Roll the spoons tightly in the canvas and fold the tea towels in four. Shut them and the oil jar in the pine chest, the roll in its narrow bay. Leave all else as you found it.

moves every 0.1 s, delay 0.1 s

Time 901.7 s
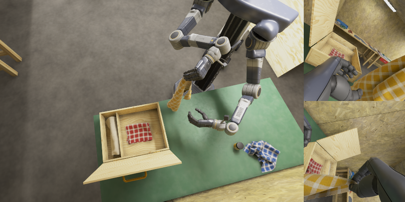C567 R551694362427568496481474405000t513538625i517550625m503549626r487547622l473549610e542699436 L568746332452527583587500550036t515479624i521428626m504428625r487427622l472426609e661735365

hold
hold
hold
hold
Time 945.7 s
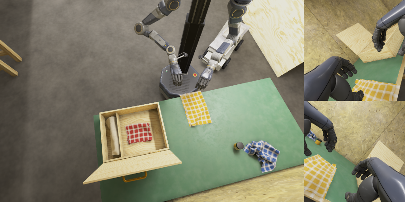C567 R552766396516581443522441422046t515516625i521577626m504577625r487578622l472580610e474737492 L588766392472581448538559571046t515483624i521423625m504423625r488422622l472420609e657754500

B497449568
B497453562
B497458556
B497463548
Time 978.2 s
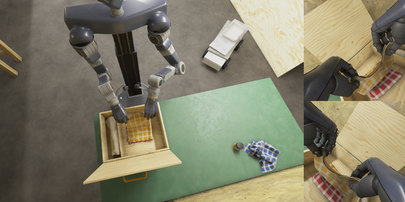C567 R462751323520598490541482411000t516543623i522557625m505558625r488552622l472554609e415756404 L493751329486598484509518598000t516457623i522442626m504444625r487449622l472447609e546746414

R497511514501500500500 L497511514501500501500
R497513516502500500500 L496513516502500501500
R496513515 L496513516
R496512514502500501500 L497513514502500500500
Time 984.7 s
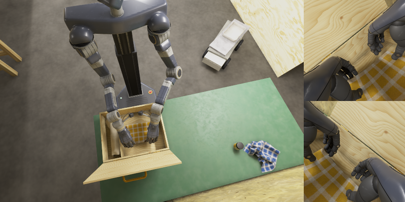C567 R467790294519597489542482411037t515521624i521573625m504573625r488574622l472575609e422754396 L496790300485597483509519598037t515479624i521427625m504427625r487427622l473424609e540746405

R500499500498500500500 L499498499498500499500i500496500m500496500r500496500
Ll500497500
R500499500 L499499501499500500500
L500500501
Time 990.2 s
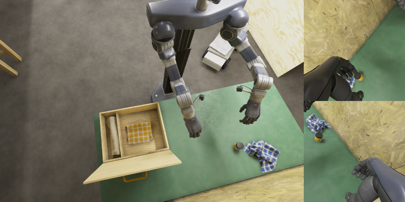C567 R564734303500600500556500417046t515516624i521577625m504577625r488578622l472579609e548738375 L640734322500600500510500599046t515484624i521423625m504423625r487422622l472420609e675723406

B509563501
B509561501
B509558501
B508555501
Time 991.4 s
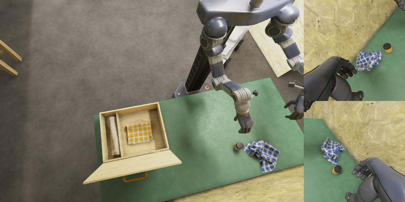C567 R632734310500600500556500417046t515516624i521577625m504577625r488578622l472579609e615738381 L708734329500600500510500600046t515484624i521423625m504423625r487422622l472420609e742723413

B502514500
B502509500
hold
hold
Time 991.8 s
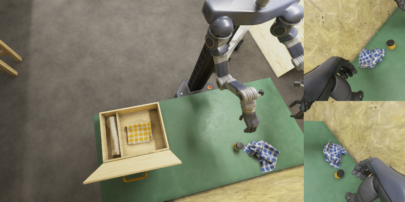C567 R639734311500600500556500417046t515516624i521577625m504577625r488578622l472579609e622738382 L714734330500600500510500600046t515484624i521423625m504423625r487422622l472420609e748723414

hold
hold
hold
hold
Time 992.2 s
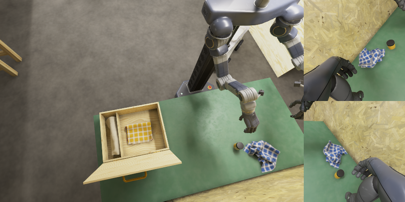C567 R639734310501600500556500417046t515516624i521577625m504577625r488578622l472579609e622738382 L714733329500600500510500600046t515484624i521423625m504423625r487422622l472420609e748723414

hold
hold
hold
R501505497500501500500t500498500i500502500m500502500r500503500l500503500
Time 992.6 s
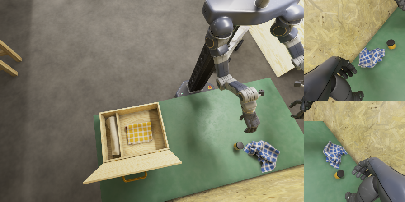C567 R639734310500600500556500417046t515516624i521577625m504577625r488578622l472579609e622738382 L714734330500600500510500600046t515484624i521423625m504423625r487422622l472420609e749723414

R505511493500502500500t500496500i500504500m500504500r500504500l500504500
R509518488500503500500t501495500i500505500m500505500r500505500l500505500
R511523484500504500500r500503500
R511526483500504500500t500496500i500504500m500505500r500504500l500504500
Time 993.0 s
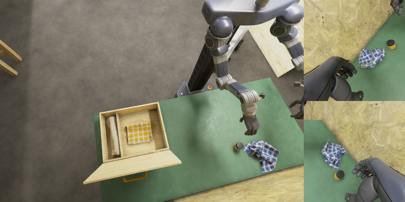C567 R641738307500600500554500416053t515513624i521581625m504581625r488581622l472583609e622739383 L714733330500600500510500600046t515484624i521423625m504423625r487422622l472420609e749723414

R511526483499504500500t500497500i500503500
R511525483499505500500t500495500i500505500m500505500r500505500l501502501
R510525483499505500500m500503500l500503500
R510526484499504500500t500495500i500505500m500505500r500505500l501502500
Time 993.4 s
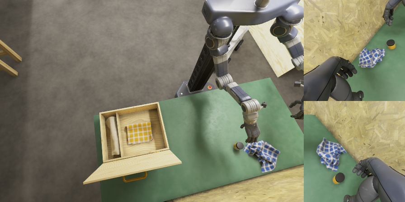C567 R647750299500600501548500413062t515509624i521585625m504586625r488586622l472588609e622740384 L714734329500600500510500600046t515484624i521423625m504423625r487422622l472420609e749723414

R510528485499504500500l500504499
R508528487500504500500
R507529488500503500500
R506529489499503500500
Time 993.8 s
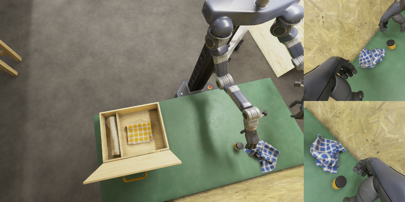C567 R652764291500600501542501409071t515504624i521590625m504590625r487590622l473591609e622739384 L714734330500600500510500600046t515484624i521423625m504423625r487422622l472420609e749723414

R505530491499503499500
R504531493
R502532495499502500500
R501532497
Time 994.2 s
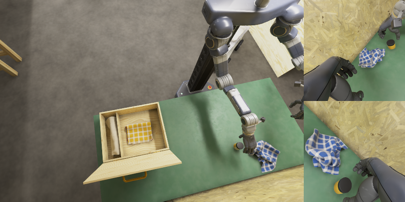C567 R654776287500600500540500408071t515504624i521590625m504591625r487590622l473591608e622740384 L714734330500600500510500600046t515484624i521423625m504423625r487422622l472420609e749723414

R501532499500500500500
R500526501
R499518501
R499509501
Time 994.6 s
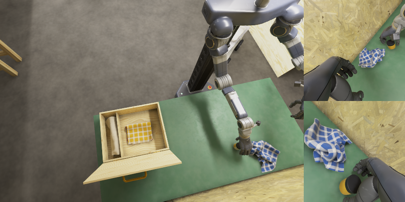C567 R655789286500600501539501408071t515504624i521590625m504591625r487590622l473591608e620740384 L714734330500600500510500600046t515484624i521423625m504423625r487422622l472420609e749723414

hold
hold
Rt500505500i500495500m500496500r500496500l500495501
Rm500495500r500495500l500495501
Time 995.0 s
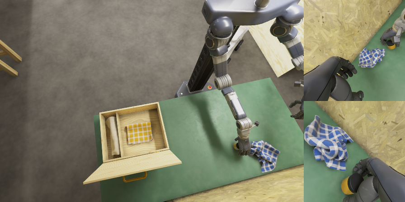C567 R655792286500600500539500408070t515505624i521589625m504590625r487590622l473590609e620740384 L714734330500600500510500600046t515484624i521423625m504423625r487422622l472420609e749723414

Rt500505500i500495500m500495500l500496500
Rt500505500i500495500m500495500r500495500l499501499
Rt500504500i500495500m500495500r500495500l499503498
Rt500504500i500495500m500495500r500495500l499503498
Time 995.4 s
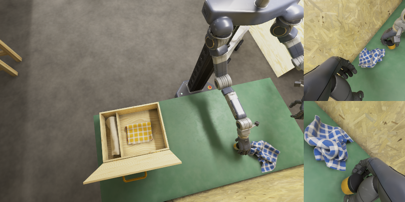C567 R655792286500600500539500408058t515510624i521583625m504584625r488584622l474583611e620740384 L714734330500600500510500600046t515484624i521423625m504423625r487422622l472420609e749723414

Rt500504500i500495500m500495500r500495500l499508498
Rt500504500i500495500m500495500r500495500
Rt500504500i500495500m500495500r500495500
Rt500504500i500495500m500495500r500495500
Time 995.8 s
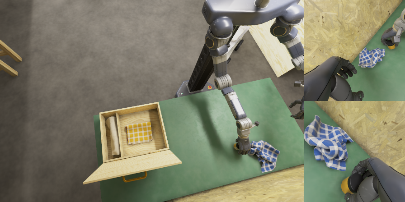C567 R655792286500600500539500408047t515515624i521577625m504578625r488578622l473589609e620740384 L714734330500600500510500600046t515484624i521423625m504423625r487422622l472420609e749723414

Rt500504500i500495500m500495500r500495500
Rt500504500i500495500m500495500r500495500
Rt500499500i500498500m500501500r500495500
Rt500507499i500497499m500499499r500496500
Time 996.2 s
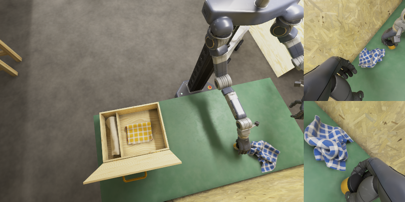C567 R655792286500600500539500408041t515517625i521572626m504574626r488571622l473591609e620740384 L714734330500600500510500600046t515484624i521423625m504423625r487422622l472420609e749723414

Rt501515498i500494499m500497499l500499500
Rt501522496i500491498m500494499
Rt501519496
Rt501519495i499488497m500492498r500498500l500498501
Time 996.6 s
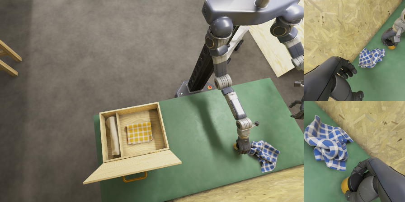C567 R655792286500600500539500408038t515520624i521572625m504575625r488569622l473589609e620740384 L714734330500600500510500600046t515484624i521423625m504423625r487422622l472420609e749723414

Rt501519496
Rm501491498
Rl500501500
R498498501
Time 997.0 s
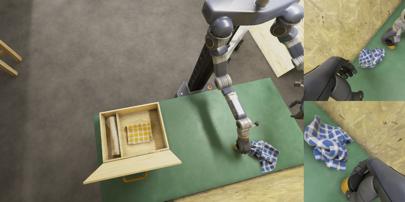C567 R655792286500600500539500408038t515520624i521572625m504574625r488567622l473588610e620740384 L714734330500600500510500600046t515484624i521423625m504423625r487422622l472420609e749723414

R497492502
R495483503
R490474505e503501504
R485468508500501500500
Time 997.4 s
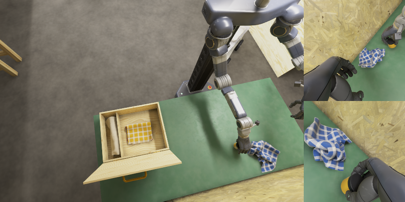C567 R653787287500600500539500408038t515520624i521572625m504574625r488567622l473588610e620741385 L714734329500600500510500600046t515484624i521423625m504423625r487422622l472420609e749723414

R479469510500502500500
R474472512500503500500
R470475513500504500500
R468476513500503500500
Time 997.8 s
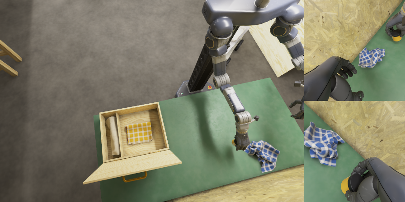C567 R644774291500600500536500407038t515520624i521572625m504574625r488567622l473588610e619743388 L714734330500600500510500600046t515484624i521423625m504423625r487422622l472420609e749723414

R468477513500503500500
R468478514500503500500
R467479514500503500500
R465482514501503500500
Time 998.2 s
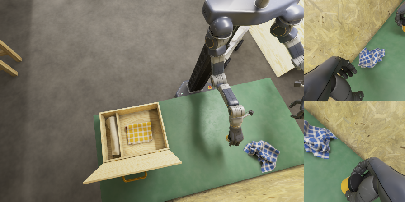C567 R628764297500600499531499405038t515520624i521572625m504574625r488567622l473588610e615747391 L714734329500600500510500600046t515484624i521423625m504423625r487422622l472420609e749723414

R465485514501503500500
R463489514500503500500
R462493515500502500500
R462495515500502500500
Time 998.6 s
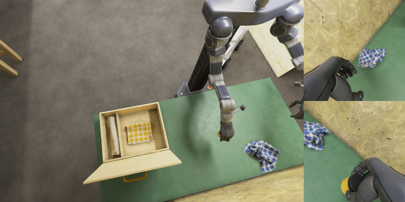C567 R612759303500600499527499404038t515520624i521572625m504574625r488567622l473588610e611748393 L714734329500600500510500600046t515484624i521423625m504423625r487422622l472420609e749723414

R462495515501503500500
R462495515
R461496515500502500500
R461496515500503500500
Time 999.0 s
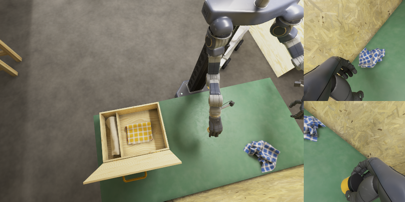C567 R598758309500600500524500403038t515520624i521572625m504574625r488567622l473588610e608749394 L714734330500600500510500600046t515484624i521423625m504423625r487422622l472420609e749723414

R461496515
R462496515500502500500
R462496515500503500500
R462496515e494497492
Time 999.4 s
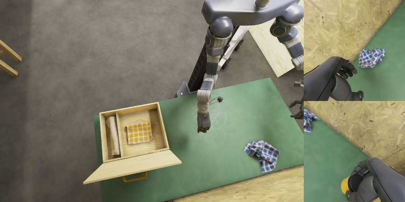C567 R581756315501600500520499402038t515520624i521572625m504574625r488567622l473588610e604750393 L714733329500600500510500600046t515484624i521423625m504423625r487422622l472420609e749723414

R461496515500502501500e494496490
R462496515500503501500
R462496515500503500500
R461497515500502500500
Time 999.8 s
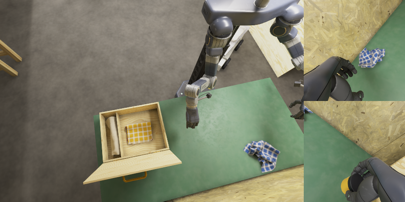C567 R564755321500600499516499401038t515520624i521572625m504574625r488567622l473588610e600749390 L714734329500600500510500600046t515484624i521423625m504423625r487422622l472420609e749723414

R461499514500502500500
R462500514
R462501514500502500500
R461501514
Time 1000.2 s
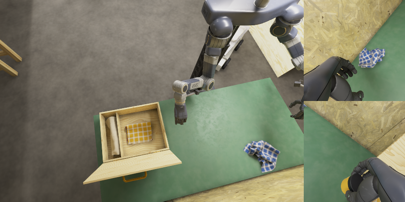C567 R547755327501600499514499401038t515520624i521572625m504574625r488567622l473588610e594747385 L714733329500600500510500600046t515484624i521423625m504423625r487422622l472420609e749723414

R461501514500502501500
R462501514
R462501515501502500500
R461501515
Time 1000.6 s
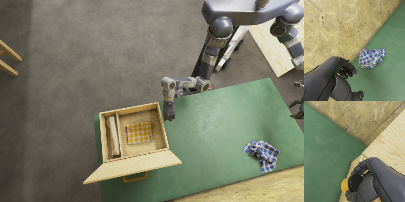C567 R530756332500600499511499401038t515520624i521572625m504574625r488567622l473588610e585744381 L714733329500600500510500600046t515484624i521423625m504423625r487422622l472420609e749723414

R461501514500502501500
R463501513
R471500511
R479499508500501500500
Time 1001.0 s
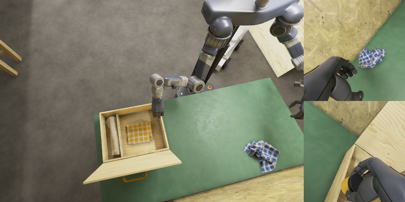C567 R512757338500600500509500400038t515520624i521572625m504574625r488567622l473588610e572739379 L714733329500600500510500600046t515484624i521423625m504423625r487422622l472420609e748723414

R489499505
hold
hold
hold
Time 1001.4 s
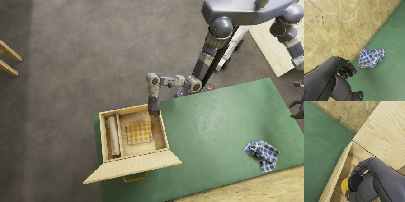C567 R509757339501600500508500400038t515520624i521572625m504574625r488567622l473588610e570738379 L714733329500600500510500600046t515484624i521423625m504423625r487422622l472420609e749723414

hold
hold
R501499501
R502499501
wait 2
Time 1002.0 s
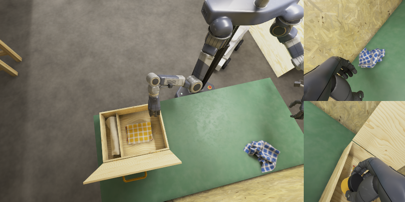C567 R510757339500600500508500400038t515520624i521572625m504574625r488567622l473588610e570738379 L714733329500600500510500600046t515484624i521423625m504423625r487422622l472420609e749723414

hold
R500503501499499500500e501499498
R499508500499497500500
R499513499500496500500
R498517499500495501500
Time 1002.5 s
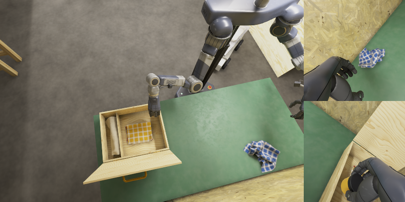C567 R510759339501600499510499401038t515520624i521572625m504574625r488567622l473588610e570738378 L714733329500600500510500600046t515484624i521423625m504423625r487422622l472420609e749723414

R498519499500494501500
R499519499500494500500
R499519499
R499520500
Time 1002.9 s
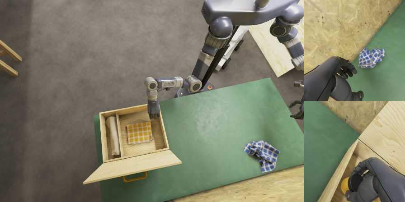C567 R509768337500600500519500402038t515520624i521572625m504574625r488567622l473588610e570739381 L714733329500600500510500600046t515484624i521423625m504423625r487422622l472420609e749723414

R500520500
R501520501
R501520501
R500519501499499501500
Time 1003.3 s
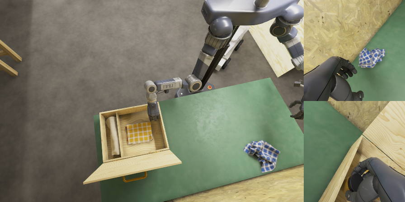C567 R508778337500600500519500402038t515520624i521572625m504574625r488567622l473588610e571741383 L714733329500600500510500600046t515484624i521423625m504423625r487422622l472420609e749723414

R500516501
R501511501500500500500
R501504501
hold
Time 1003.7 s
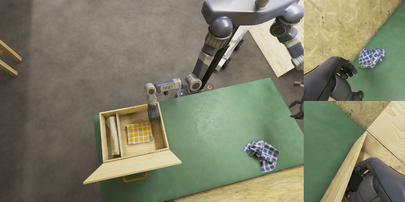C567 R508784337500600500520500402038t515520624i521572625m504574625r488567622l473588610e571742384 L714733329500600500510500600046t515484624i521423625m504423625r487422622l472420609e749723414

hold
R500499502
R500501502
R501503501
R501503501
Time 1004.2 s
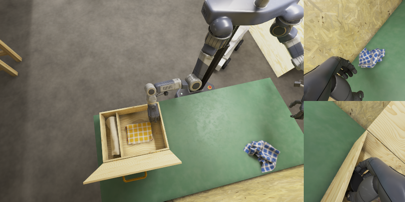C567 R508785337500600500520500402038t515520624i521572625m504574625r488567622l473588610e571742384 L714733329500600500510500600046t515484624i521423625m504423625r487422622l472420609e749723414

R501503501
R500503501
R500503501
R500503501
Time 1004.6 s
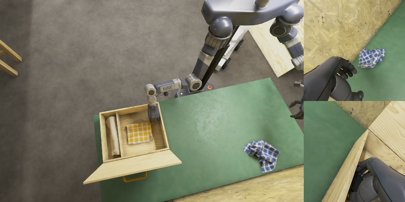C567 R508787337500600500520500402038t515520624i521572625m504574625r488567622l473588610e571742384 L714733329500600500510500600046t515484624i521423625m504423625r487422622l472420609e749723414

R501504502
R501504502
R501503501
R500501501
